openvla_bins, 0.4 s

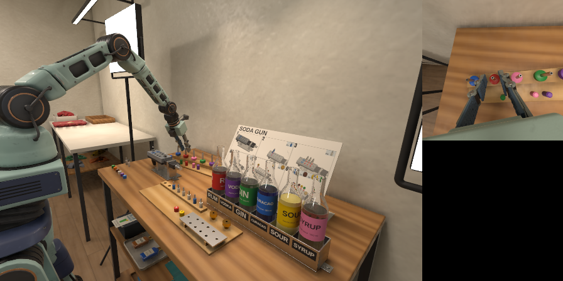R -150 44 1209, 23 74 64, 87 14 -48, 34. Base. Camera 422, 1 -97 -24

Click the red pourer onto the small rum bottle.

128 139 131 128 128 128 62 128 128 128
